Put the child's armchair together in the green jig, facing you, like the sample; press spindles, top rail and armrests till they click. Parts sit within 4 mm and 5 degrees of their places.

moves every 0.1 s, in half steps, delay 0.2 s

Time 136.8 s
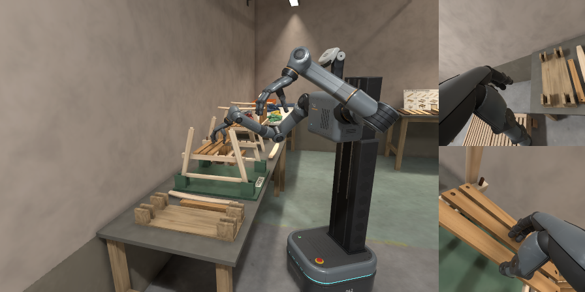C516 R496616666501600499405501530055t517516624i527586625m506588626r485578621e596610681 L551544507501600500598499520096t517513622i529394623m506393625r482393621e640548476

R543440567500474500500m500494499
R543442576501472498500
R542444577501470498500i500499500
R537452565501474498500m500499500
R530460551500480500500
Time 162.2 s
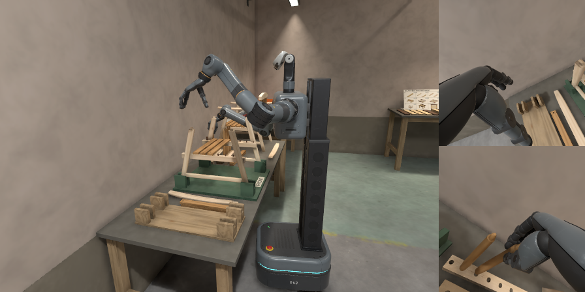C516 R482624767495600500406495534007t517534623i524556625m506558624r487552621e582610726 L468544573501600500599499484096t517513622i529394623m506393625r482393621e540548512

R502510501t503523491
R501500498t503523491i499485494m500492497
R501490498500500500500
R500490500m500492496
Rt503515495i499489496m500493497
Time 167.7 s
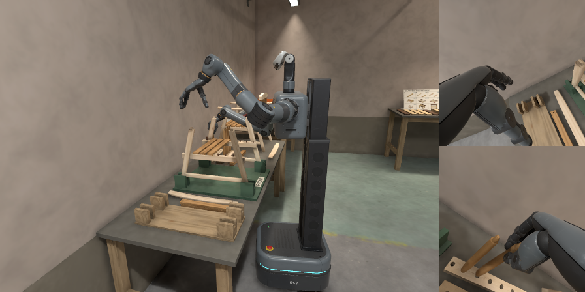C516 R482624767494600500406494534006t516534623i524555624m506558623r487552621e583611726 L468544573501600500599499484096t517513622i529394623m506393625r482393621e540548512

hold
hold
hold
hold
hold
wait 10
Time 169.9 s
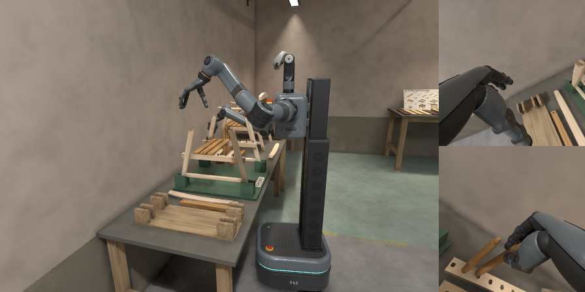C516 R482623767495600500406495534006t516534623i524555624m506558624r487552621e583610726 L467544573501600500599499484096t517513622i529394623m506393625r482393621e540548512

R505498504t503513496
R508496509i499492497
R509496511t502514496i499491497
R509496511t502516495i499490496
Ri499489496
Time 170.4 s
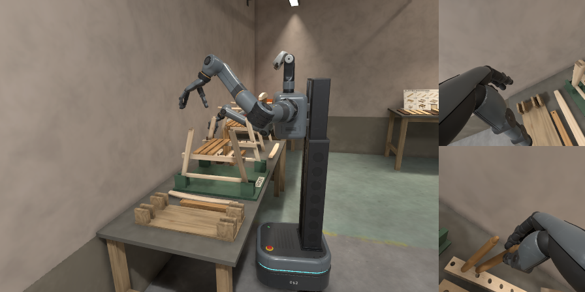C516 R482623768495600500406495534007t517533623i524555624m506558623r487552621e583610727 L467544573501600500599499484096t517513622i529394623m506393625r482393621e540548512

hold
Rt502515495i499490496
R500498500
hold
R503500500
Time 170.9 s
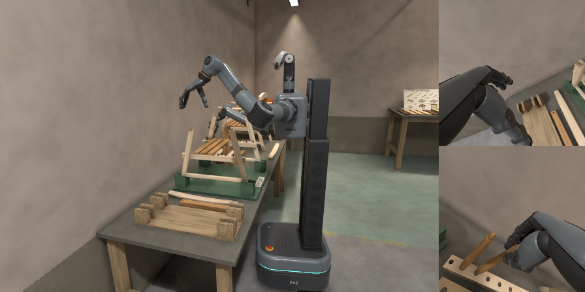C516 R484622769495600500406495534007t517533623i524555625m506558623r487552621e584610727 L467544573501600500599499484096t517513622i529394623m506393625r482393621e540548512

R504502498
R503502497
R503502497
hold
hold
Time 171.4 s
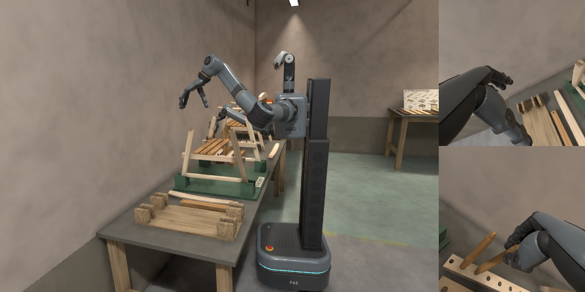C516 R484623769495600500406495534007t517533623i524555625m506558623r487552621e584610727 L468544573501600500599499484096t517513622i529394623m506393625r482393621e540548512

hold
R503502500
hold
R503504500
R500508500
R500510500
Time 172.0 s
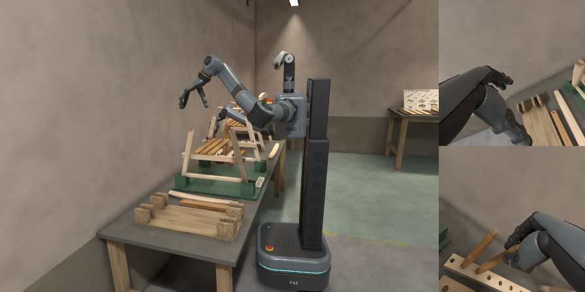C516 R485623769495600500406495534007t517533623i524555625m506558623r487552621e585611727 L467544573501600500599499484096t517513622i529394623m506393625r482393621e540548512

R500510500
hold
R501502498
hold
hold
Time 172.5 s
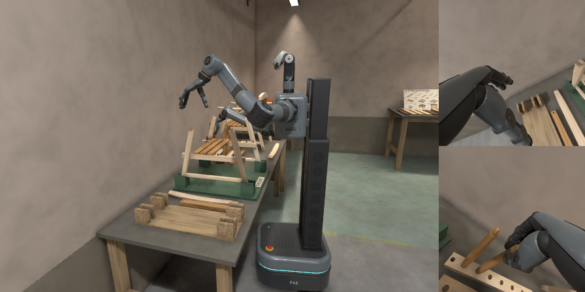C516 R485625769495600500406495534007t517533623i524555625m506558623r487552621e585611726 L467544573501600500599499484096t517513622i529394623m506393625r482393621e540548512

R492502504500500497500t502518494i499489495m500494497
R486506504498500493500t503522492i499486494m500492497
R490508502t503523491
R497508500i499486494
R500510500m500492496
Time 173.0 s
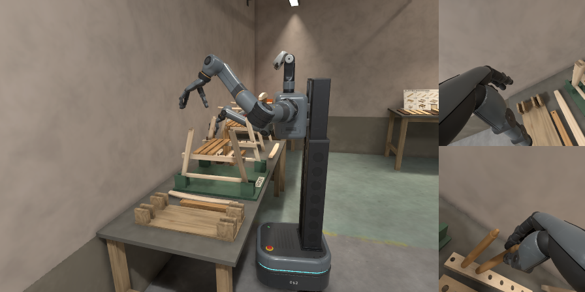C516 R483626769497600500406497534006t516534623i524555624m506558623r487552621e583610727 L468544573501600500599499484096t517513622i529394623m506393625r482393621e540548512

R503512500
R501518498t504524490i499484493m500491496
R500524500t505528488i499482492m500490495
R500530500t505531486i498480491m500489495
R500534500t505532485i498480490m500488495
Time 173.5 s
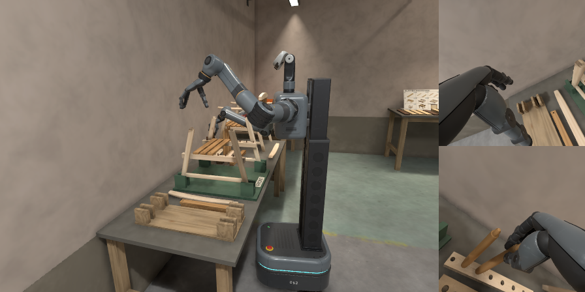C516 R483627769497600500406497534006t516534623i524555624m506558624r487552621e583610727 L468544572501600500599499484096t517513622i529394623m506393625r482393621e540548512

Rt505534483m500490496
R502532501
R502518501
R502506501
R499504502
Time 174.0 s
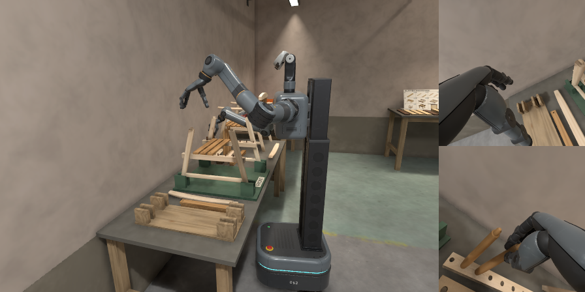C516 R483628769496600501406496534005t515536622i524555624m506559624r487552621e583611726 L468544572500600500599500484096t517513622i529394623m506393625r482393621e540548512

hold
hold
R500500500500500500500
hold
hold
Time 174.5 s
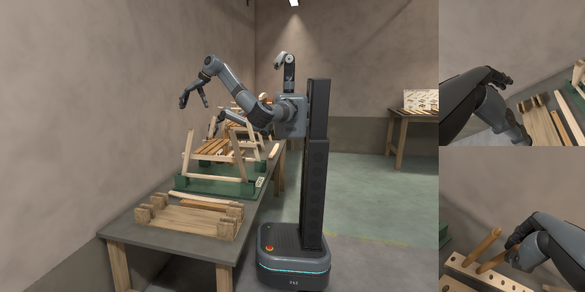C516 R483628769497600500406498534005t515536622i524555624m506560624r487552621e583610727 L468544573501600500599499484096t517513622i529394623m506393625r482393621e540548512

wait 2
Rt504522491i499486494m500492497
R502502501t501505499i500497499m500498500
R502504501498498499500t500499500i500501500m500501500r500501500
Rt500499500i500501500m500502500r500502500
Rt500499500i500502500m500502500r500503500
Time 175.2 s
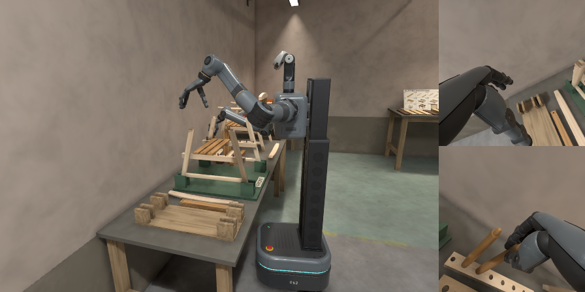C516 R483628769497600500406497534007t515535623i524556625m506560625r487552621e583611726 L468544573501600500599499484096t517513622i529394623m506393625r482393621e540548512

Rt500498500i500502500m500502500r500503500
Rt500494500i501509500m500507500r499510500
Rt501487500i502517499m500511500r499515500
Rt501489501m500508500
Rt501493501i501508500r499510500
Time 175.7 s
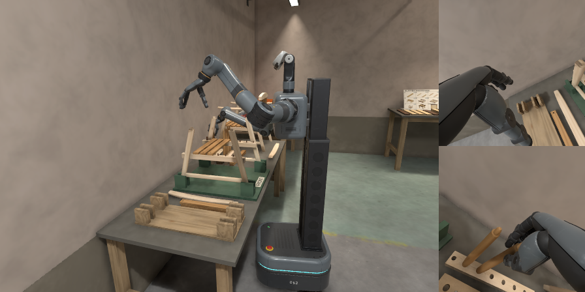C516 R483628769498600499406498534017t515530623i525562625m506566625r486559621e583610727 L468544573501600500599499484096t517513622i529394623m506393625r482393621e540548512

Ri500501501
Rt501500500i500498501
hold
hold
R500494500
R500476500
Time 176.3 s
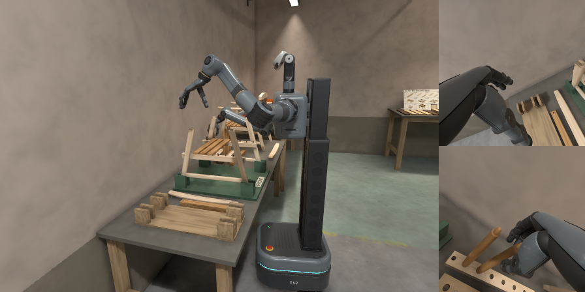C516 R483628769498600499406498534034t517521624i526572625m506572625r485572621e583610727 L468544573501600500599499484096t517513622i529394623m506393625r482393621e540548512

R500456500
R500444500
R503440500
R510450503
R521464510
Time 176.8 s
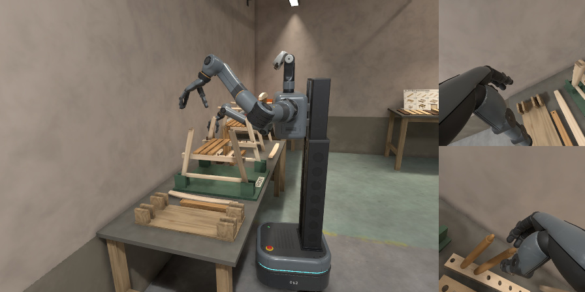C516 R483620769498600499406498534034t517521624i526572625m506572625r485572621e581608729 L468544573501600500599499484096t517513622i529394623m506393625r482393621e540548512

R534480516500500497500
R550492521
R563502525500498497500
R569510527498498496500
R560514525
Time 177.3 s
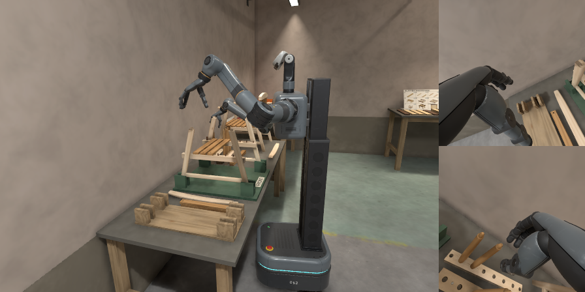C516 R490612772499600499406499534034t517521624i526572625m506572625r485572621e584606731 L467544573501600500599499484096t517513622i529394623m506393625r482393621e540548512

R545514517500500497500
R523508509
R507502504
R500500500
hold
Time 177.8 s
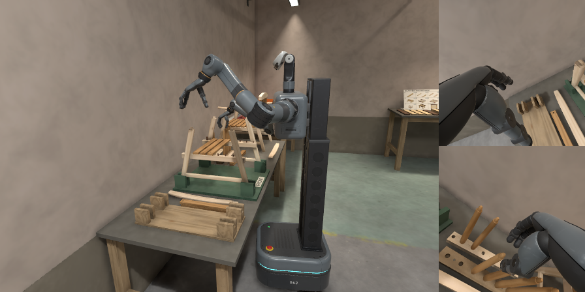C516 R504615778501600498406501533034t517521624i526572625m506572625r485572621e593608731 L468544573501600500599499484096t517513622i529394623m506393625r482393621e540548512

hold
R501516498
R500534497
R500544497
R500544500
R502544501
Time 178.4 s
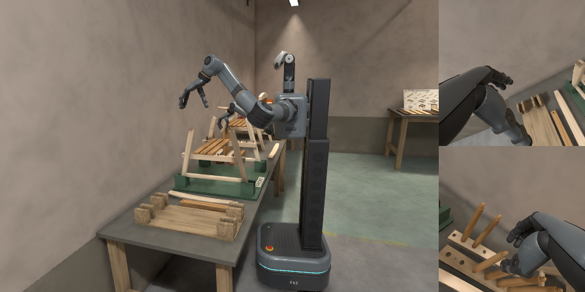C516 R504618777501600498406502533034t517521624i526572625m506572625r485572621e594610730 L468544573501600500599499484096t517513622i529394623m506393625r482393621e540548512

R500536500
R500522500
R500508500
hold
hold
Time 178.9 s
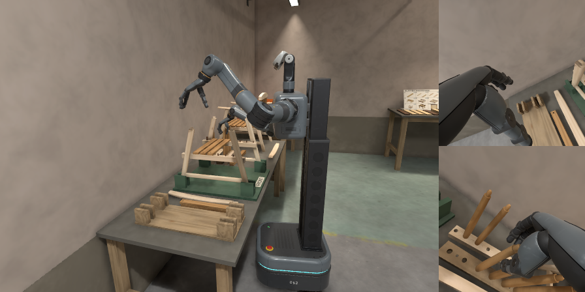C516 R504628777501600498406502533034t517521624i526572625m506572625r485572621e597612727 L468544573501600500599499484096t517513622i529394623m506393625r482393621e540548512

Rt500505500i499494500m500495500r500495500
hold
Rt500505500i499494500m500495500
Rt500504500i499494500m500495500r500495500
Rt500504500i499494500m500495500r500495500
Rt500504500i499494500m500495500
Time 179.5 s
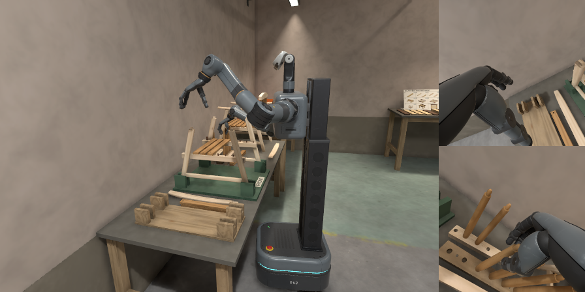C516 R504628777501600498406502533025t517526624i525566625m506567625r486568621e597612727 L468544573501600500599499484096t517513622i529394623m506393625r482393621e540548512

Rt500504500i499494500m500494500r500495500
Rt500504500m500495500r500495500
Rt500502500m500495500r500495500
Rt501508498i500494498m500499499r501493500
Rt502515495i499490496m500498498
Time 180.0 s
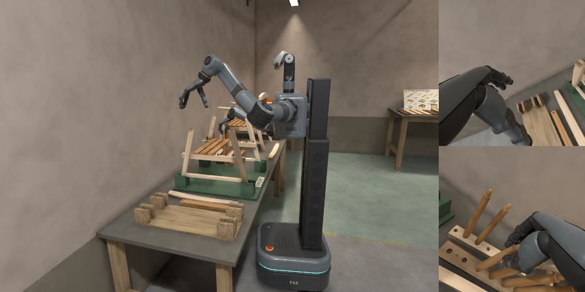C516 R504628777501600498406502533013t517530624i525559626m506560625r486561621e597612727 L468544573501600500599499484096t517513622i529394623m506393625r482393621e540548512

Rt502520493i499487495m500497498
R500488500i499488495m500496498
R501470498t503519494i499486495m500494498r500498500
R498456499t503519493r500498500
R496456499
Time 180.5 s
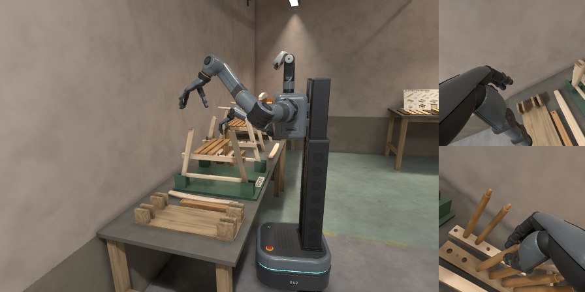C516 R504628777501600498406502533007t516534623i524557625m506558624r487554621e597612728 L467544573501600500599499484096t517513622i529394623m506393625r482393621e540548512

R486466504
R474482509t504519493i499486494m500493497
R457494511t504518494
R443502515500500503500t504517494i499487495
R439506516
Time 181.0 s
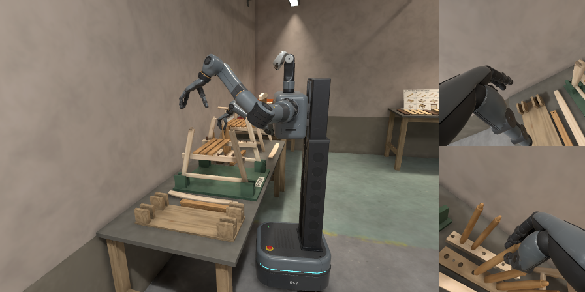C516 R501618778501600498406502533006t516535623i524557625m506558624r487552621e592609731 L468544573501600500599499484096t517513622i529394623m506393625r482393621e540548512

R443510515t504519494
R457508511502500501500t503518494
Rt503517494m500494497
hold
R501500498t503515495i499488495
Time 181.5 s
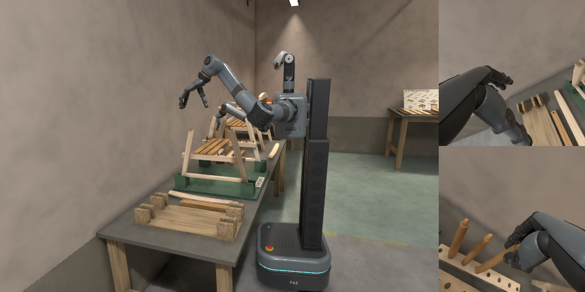C516 R487620782501600498406501533007t517534623i524557625m506558624r487552621e581604733 L467544573501600500599499484096t517513622i529394623m506393625r482393621e540548512

R500500500
R500504500500500503500
R501512498500500506500
R503514497
Rt503517494
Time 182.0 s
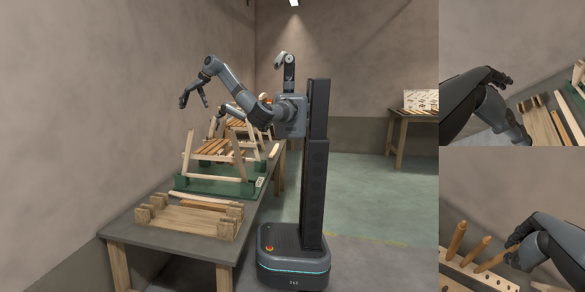C516 R486620782499600499406500533007t517534623i524557625m506558624r487552621e581604733 L467544573501600500599499484096t517513622i529394623m506393625r482393621e540548512

hold
hold
hold
R503500500
R506500500
hold
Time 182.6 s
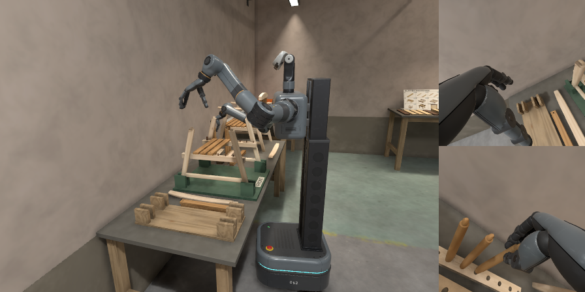C516 R486622782498600499406498533007t517534623i524557625m506558624r487552621e582605732 L467544573501600500599499484096t517513622i529394623m506393625r482393621e540548512

hold
hold
R500504500
R500508500
R500510500
R500508500
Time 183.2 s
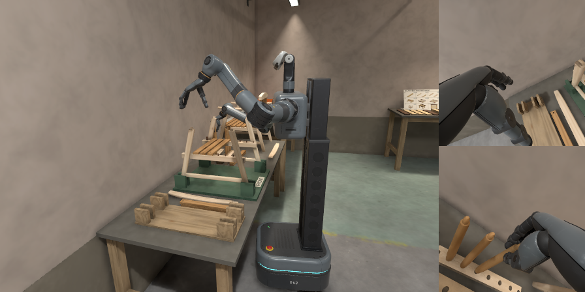C516 R487623782498600499406498533007t517534623i524557625m506558624r487552621e582606732 L467544573501600500599499484096t517513622i529394623m506393625r482393621e540548512

hold
R500500500502500501500
hold
hold
R500506500t505527489i499482492m500491496
